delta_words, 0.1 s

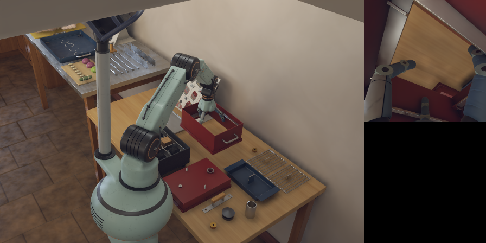R 151 1160 1637, -1 100 1, 58 1 -81, 131, tips 0 -31 145, 83 46 139, -82 47 140. Base. Camera 1301, 1 58 82, 100 -2 0

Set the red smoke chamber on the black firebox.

R left 10 up 42 near 4 tipnear 1 open 11t500500500i510503492m488503492 B500500500
